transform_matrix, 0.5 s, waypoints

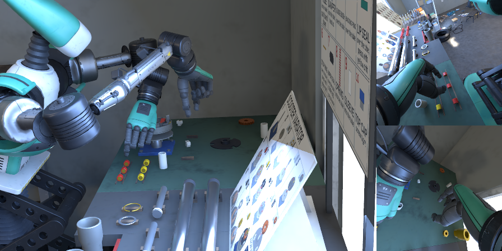R 554 -62 174, 0 0 -100, 34 94 0, 23, tips 15 20 124, 15 73 126, 7 44 74, -10 40 66, -21 39 59. L 372 -73 70, -34 -1 -94, -3 100 1, 13, tips 15 -27 124, 15 -66 125, 6 -44 74, -10 -40 66, -21 -39 60. Base. Camera 688 -1533 626, -10 94 -32, 99 8 -7
right matrix: -0.940 0.342 -0.001 0.554 0.342 0.940 0.002 -0.062 0.001 0.002 -1.000 0.174; gripper: 0.023; thumb: 0.015 0.020 0.124; index: 0.015 0.073 0.126; middle: 0.007 0.044 0.074; ring: -0.010 0.040 0.066; little: -0.021 0.039 0.059
left matrix: -0.941 -0.031 -0.337 0.372 -0.031 0.999 -0.005 -0.073 0.337 0.005 -0.942 0.070; gripper: 0.013; thumb: 0.015 -0.027 0.124; index: 0.015 -0.066 0.125; middle: 0.006 -0.044 0.074; ring: -0.010 -0.040 0.066; little: -0.021 -0.039 0.060
base: 0.000 0.000 0.000

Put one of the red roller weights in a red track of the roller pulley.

right matrix: -0.940 0.342 -0.001 0.554 0.342 0.940 0.002 -0.062 0.002 0.002 -1.000 0.174; middle: 0.007 0.044 0.073; ring: -0.010 0.040 0.065
left matrix: -0.943 0.002 -0.333 0.355 0.002 1.000 0.000 -0.071 0.333 0.000 -0.943 0.015; thumb: 0.016 -0.027 0.124; index: 0.015 -0.066 0.126; middle: 0.006 -0.043 0.075; ring: -0.010 -0.041 0.066; little: -0.021 -0.039 0.059
